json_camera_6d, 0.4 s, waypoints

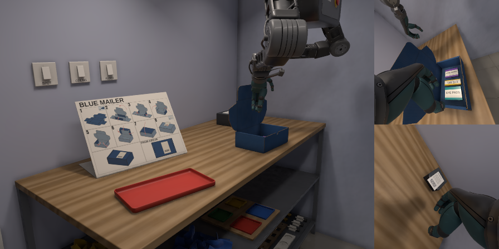R 465 -197 1649, 50 82 29, -74 22 63, 42, tips 15 18 124, 21 75 126, 4 75 125, -12 76 122. L 319 -68 1254, -8 99 15, -24 13 -96, 42, tips 15 -18 124, 21 -75 125, 4 -76 125, -12 -76 122. Base. Camera 1194, -2 -97 -23
{"right": {"position": [0.465, -0.197, 1.649], "rotation": [-0.456, 0.527, -0.717, -0.739, 0.224, 0.635], "gripper": 0.042, "thumb": [0.015, 0.018, 0.124], "index": [0.021, 0.075, 0.126], "middle": [0.004, 0.075, 0.125], "ring": [-0.012, 0.076, 0.122]}, "left": {"position": [0.319, -0.068, 1.254], "rotation": [0.968, 0.114, -0.226, -0.239, 0.125, -0.963], "gripper": 0.042, "thumb": [0.015, -0.018, 0.124], "index": [0.021, -0.075, 0.125], "middle": [0.004, -0.076, 0.125], "ring": [-0.012, -0.076, 0.122]}, "base": [0.000, 0.000, 0.000]}

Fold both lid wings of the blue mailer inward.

{"right": {"position": [0.466, -0.197, 1.648], "rotation": [-0.459, 0.530, -0.713, -0.744, 0.209, 0.634], "gripper": 0.042, "thumb": [0.015, 0.018, 0.124], "index": [0.022, 0.075, 0.126], "middle": [0.004, 0.075, 0.125], "ring": [-0.012, 0.076, 0.122]}, "left": {"position": [0.309, -0.056, 1.236], "rotation": [0.967, 0.125, -0.224, -0.236, 0.087, -0.968], "gripper": 0.042, "thumb": [0.014, -0.019, 0.124], "index": [0.021, -0.075, 0.125], "middle": [0.004, -0.076, 0.125], "ring": [-0.012, -0.076, 0.122]}, "base": [0.000, 0.000, 0.000]}
